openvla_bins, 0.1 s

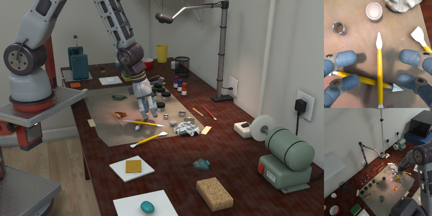R -42 25 1433, 29 88 38, 3 39 -92, 53, tips 18 -34 134, 18 34 134, -18 35 134, -18 -35 134. Base. Camera 648, 0 -92 -40

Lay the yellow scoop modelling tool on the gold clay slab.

129 132 129 128 129 130 102 128 130 126 128 126 127 128 126 127 128 130 126 128 128 128
